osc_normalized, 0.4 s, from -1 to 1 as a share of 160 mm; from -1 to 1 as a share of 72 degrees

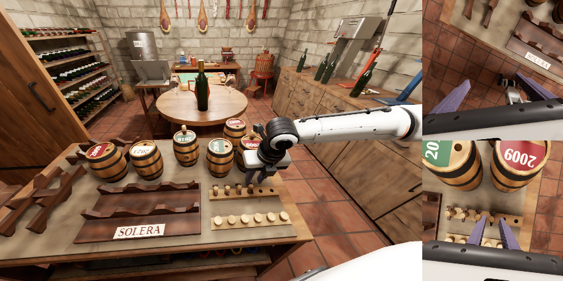R 400 -283 115, 20 -5 -98, -26 -96 0, 35. L 320 390 270, 0 0 -100, 34 -94 0, 128. Base. Head -19 39. Camera 151 -28 561, 74 -25 -63, -33 -94 0

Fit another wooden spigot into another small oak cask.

[-0.003, 0.002, -0.167, 0.000, 0.000, 0.000, 0.45, 0.000, 0.000, 0.000, 0.000, 0.000, 0.000, -1.00, 0.000, 0.000, 0.000, 0.000, 0.000]
